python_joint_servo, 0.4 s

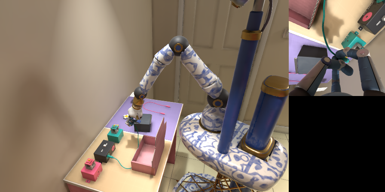R joints -22 34 12 116 -29 16 30, 474 247 130, 25 13 -96, 85 44 28, 14, tips 0 29 102, 8 1 131, -8 0 130. Torso joints 574. Base. Camera -244 846 892, 61 -61 -51, -73 -69 -4
arm.servo_j([-0.383, 0.596, 0.201, 2.024, -0.500, 0.277, 0.521])
arm.gripper.move(0.014)
arm.move_thumb(0.000, 0.029, 0.102)
arm.move_index(0.008, 0.001, 0.131)
arm.move_middle(-0.008, 0.000, 0.130)
torso.move(0.574)
base.move(0.000, 0.000, 0.000)

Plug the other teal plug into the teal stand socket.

arm.servo_j([-0.417, 0.728, 0.194, 1.942, -0.496, 0.301, 0.524])
arm.gripper.move(0.000)
arm.move_index(-0.004, -0.001, 0.124)
arm.move_middle(0.004, -0.001, 0.122)
